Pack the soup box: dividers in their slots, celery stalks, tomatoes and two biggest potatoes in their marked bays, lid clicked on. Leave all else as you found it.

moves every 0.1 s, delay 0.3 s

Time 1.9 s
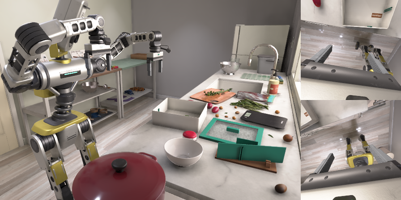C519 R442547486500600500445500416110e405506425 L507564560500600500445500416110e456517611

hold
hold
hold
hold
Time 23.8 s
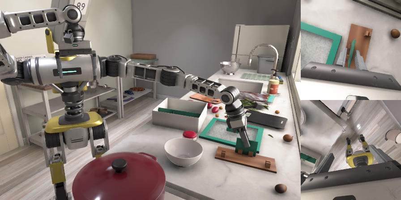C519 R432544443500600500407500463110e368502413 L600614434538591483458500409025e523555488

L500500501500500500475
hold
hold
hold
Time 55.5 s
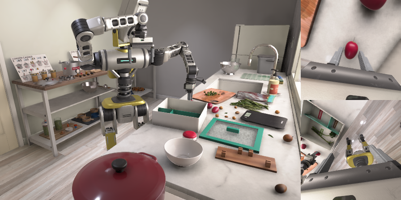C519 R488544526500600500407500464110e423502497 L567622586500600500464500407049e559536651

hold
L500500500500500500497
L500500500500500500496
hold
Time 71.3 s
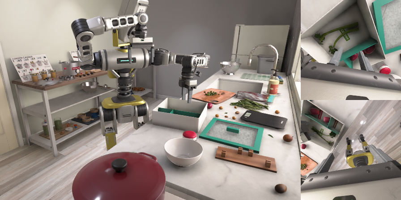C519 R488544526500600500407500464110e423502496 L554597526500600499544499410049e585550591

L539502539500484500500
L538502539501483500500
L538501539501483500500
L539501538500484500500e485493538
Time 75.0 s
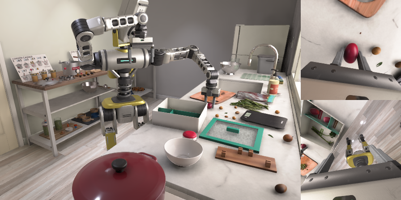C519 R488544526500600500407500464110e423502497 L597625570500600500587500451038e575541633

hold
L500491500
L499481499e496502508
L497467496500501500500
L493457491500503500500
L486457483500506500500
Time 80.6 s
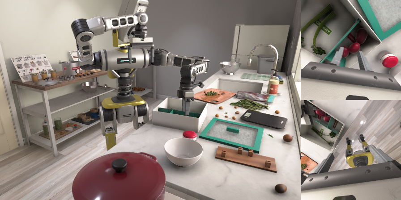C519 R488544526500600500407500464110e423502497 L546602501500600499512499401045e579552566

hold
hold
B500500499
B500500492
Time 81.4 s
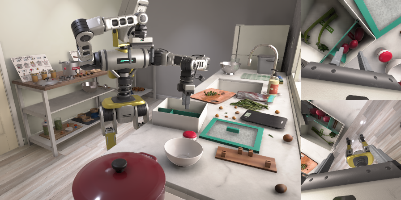C519 R487544525500600500406500466110e421502497 L545597500500600500511500401045e578551562

R499500500 L499500499 B500500434
B500500429
R499500500 L499500500 B500500427
B500500429
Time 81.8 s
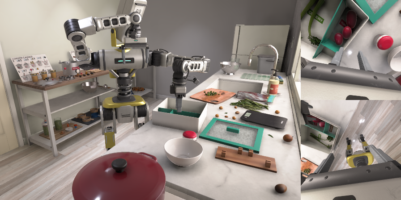C519 R477544521500600500402500480110e406502504 L530597487500600500495500400045e572551541

B500500434
B500500441
B500500451
L501500500 B500500463
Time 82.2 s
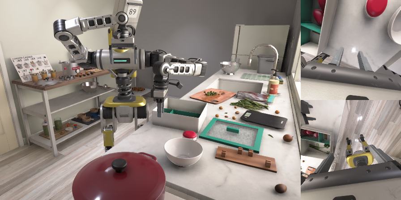C519 R462544517500600500400500502110e389502516 L506597472500600500474500404045e559551517

R501500500 B500500476
hold
L502500501
R501500500
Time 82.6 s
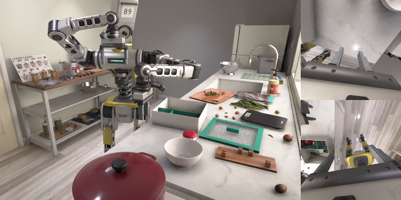C519 R452544517500600500401500516110e382502525 L490597466500600500461500408045e550551505

L500500500
hold
hold
hold
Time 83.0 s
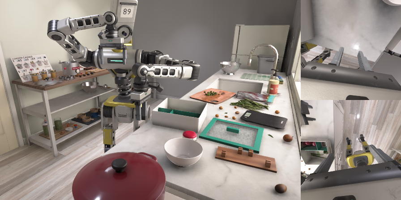C519 R452544517500600500401500516110e382502525 L490597466500600500460500408045e550551505

hold
R500502500
R500504500e500504500 L500499500e500502500
R500507500e500508500 Le500505499
R500510500e500511500 Le499507499
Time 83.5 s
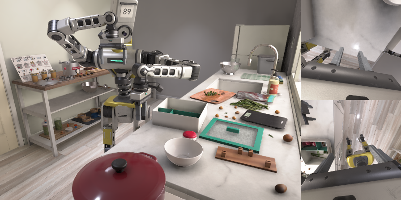C519 R452544517500600500401500516110e382502525 L490597466500600500460500408045e550551505

R500512500e500513500 Le499507499
R500515500e500515500 Le499509499
R500517500e500517500 Le498510499
R500519500e500519500 Le498511498
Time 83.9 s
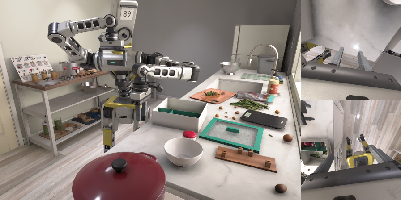C519 R452548517500600500401500516110e382507525 L490597466500600500460500408045e550554505

R500520500e500520500 Le498511498
R500520500e500520500 Le497512498
R500520500e500520500 Le497512498
R500521500e500520500 Le497511498
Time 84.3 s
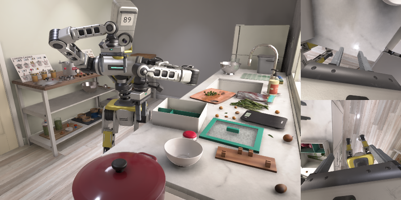C519 R452557517500600500401500516110e382515524 L490597466500600500460500408045e549559504

R500521500e500520500 Le497511498
R500519500e500520500 Le497511498
R500518500e500519501 Le496511498
R500516500e500518501 Le496511498
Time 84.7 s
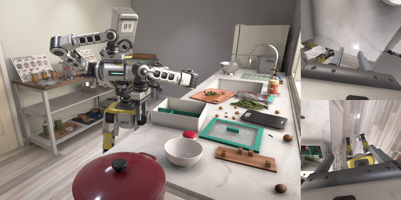C519 R452566517500600500401500516110e382524524 L490597466500600500460499408045e548564503

R500514500e500515500 L500500500e497509499
R500512500e500512500 Le498507499
R500509500e500509500 L500501500e498505499
R500506500e500506500 Le499504500
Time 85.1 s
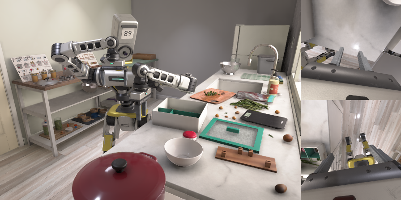C519 R452573517500600500401500516110e382532525 L490597466500600500460500408045e547568503

R500503500
hold
hold
L502501500500500500504
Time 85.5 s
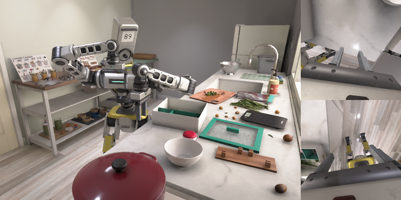C519 R452576517500600500401500516110e382534525 L490597466500600500460500408045e546570502

L510502500499500499500e507497505
L521503500499501497500e515493511
L536503500498502495500e524489519
L548504500497503493500e529488525
L555506501496503493500e530494528
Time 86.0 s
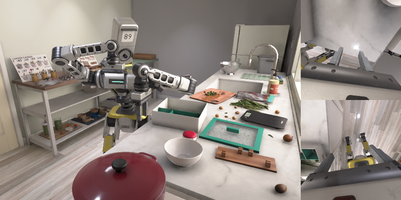C519 R452576517500600500401500516110e382535525 L493598466501600499460499408049e549568505

L556506501496503492500
L557506500496503492500
L557506500496503492500
L556506500496502492500
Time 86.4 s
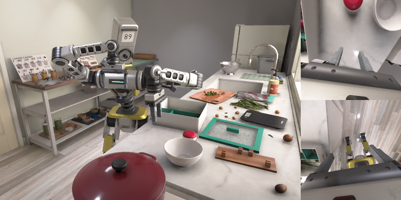C519 R452576517500600500401500516110e382535525 L514600467511599494456499410049e562566517

L556505500496502492500
L556505500496503492500
L556505500496503492500
L556505499496503492500
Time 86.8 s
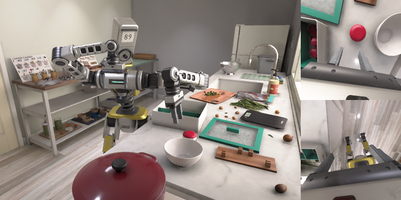C519 R452576517500600500401500516110e382535525 L539602467522597487452499412049e572571529

L556505499496503493500
L556505500495503493500
L556505500495503492500
L556505500495502492500
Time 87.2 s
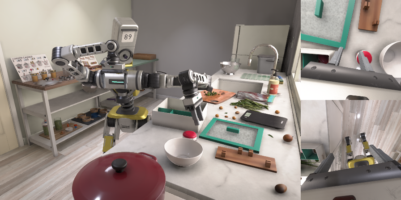C519 R452576517500600500401500516110e382535525 L563605467532593480448500415049e577575541

L555504499495503493500
L555504500495503493500
L555504500495503493500
L555505499494503493500
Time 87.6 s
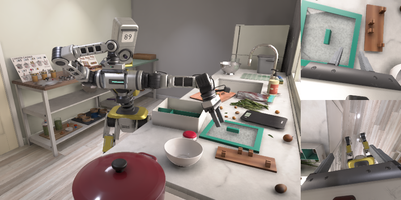C519 R452576517500600500401500516110e382535525 L588607467541587473445500417049e580577552

L555505499494503493500
Re500499500 L555505500495503493500e501505508
L555504499495503493500
L555504499494502493500
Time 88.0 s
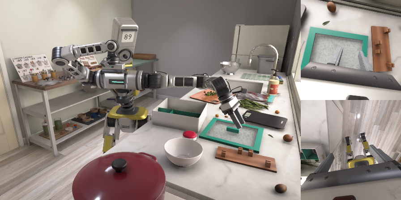C519 R452576517500600500401500516110e382535525 L613609468548580464441500419049e581578558

L554505499494502493500
L550504499494503494500
L543503499495503495500
L530502498496502496500
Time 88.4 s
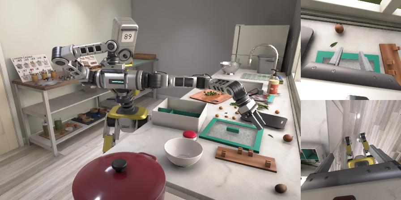C519 R452576517500600500401500516110e382534525 L637611468555571457438500422049e581579558

L518501498497501497500
L512501498
L510501499499500499500
hold
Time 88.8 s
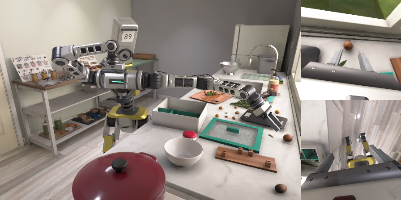C519 R452576517500600500401500516110e382534525 L654612468558564450435500424049e581579554

L501500499
hold
hold
L501505496
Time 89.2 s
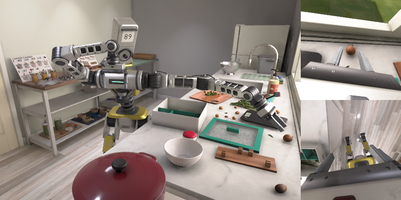C519 R452576517500600500401500516110e382534525 L657612468559563449435500424049e580578552

L503510492500501500500
L506516489
L509520489
L510519491
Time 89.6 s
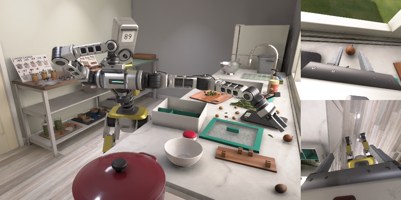C519 R452576517500600500401500516110e382534525 L658614467559563449435500424049e580578550

L509516493
L506511495
L503506496
hold
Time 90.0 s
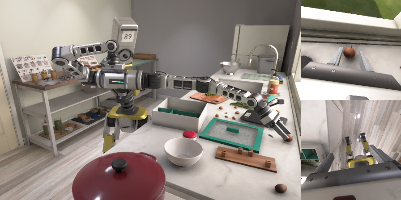C519 R452576517500600500401500516110e382534525 L662622463558563449434500425049e576580538

L500501500
hold
L500500500500500500497
L500500500
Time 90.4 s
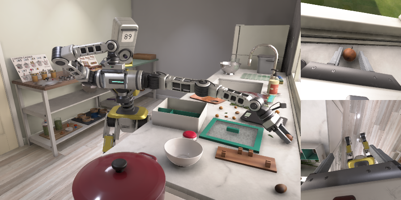C519 R452576517500600500401500516110e382534525 L663624461558563449434500425049e574581534

L500500500500500500497
hold
L500500500500500500497
hold
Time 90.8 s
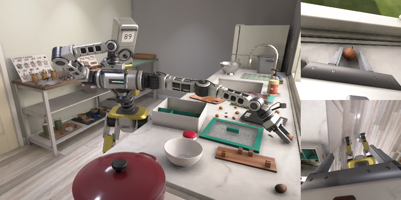C519 R452576517500600500401500516110e382534525 L663624461558563449434500425043e574581534

L500500500500500500497
hold
L500500500500500500497
hold
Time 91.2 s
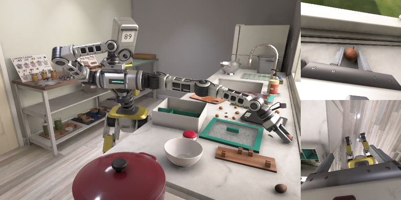C519 R452576517500600500401500516110e382534525 L663624461558563449434500425038e574581534

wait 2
L498494502
L495486504
L491474509
L487464510
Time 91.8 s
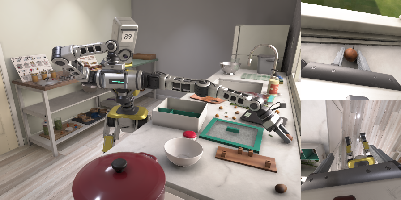C519 R452576517500600500401500516110e382534525 L662623461558563449434500425037e575580536

L488457510
L490455508
L495460503
L500468498
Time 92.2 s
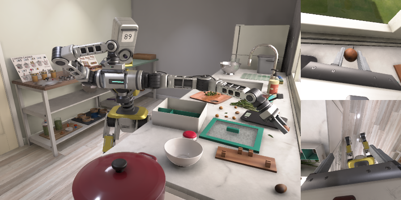C519 R452576517500600500401500516110e382534525 L658609465558563449434500425037e580578549

L503480493
L504490493
L503496496
hold
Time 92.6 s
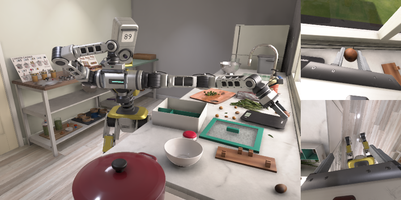C519 R452576517500600500401500516110e382534525 L657595465558563449434500425037e579576547

hold
hold
B500500501
B500500510
B500500527
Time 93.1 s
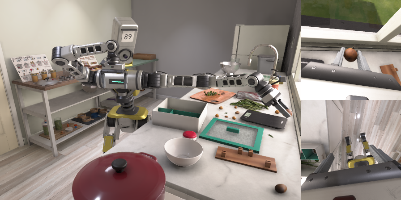C519 R452576517500600500401500516110e382534525 L658594464558563449434500425037e578575545

L501501502 B500500545
L502501503 B500500556
R501500500 B500500560
B500500557
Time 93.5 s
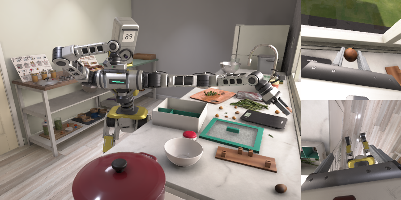C519 R457576517500600500400500509110e387534519 L666594480562563454440500420037e581575554

B500500548
B500500532
B500500514
R499500500 L499499497
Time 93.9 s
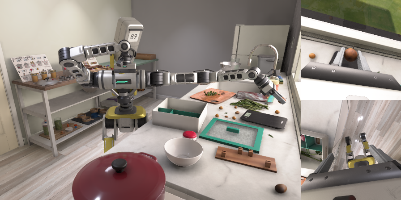C519 R469576519500600500400500492110e399534509 L682594518569563464454500411037e585575577

hold
hold
R500500500
hold
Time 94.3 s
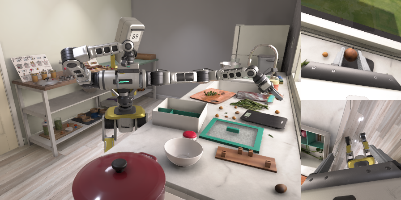C519 R471576519500600500401500489110e401534508 L683594523570563466456500410037e585575579

hold
L490500500501500501500
L478501499501500503500
L464502499502500505500
L452503499504500507500
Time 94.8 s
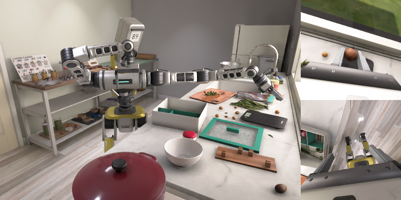C519 R471576519500600500401500490110e401534508 L681594523570564467456500410037e585575581

L445503498504499508500
L443503498504499508500
L443503498504500508500
L443503498504500509500
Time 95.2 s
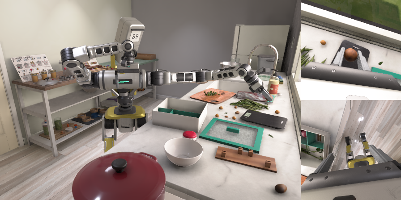C519 R471576519500600500401500490110e401534508 L662595522564571470457500410037e584578592

L443503498504500509500e498504504
L442503497504500508500
L442503497504499508500
L443503498504499509500
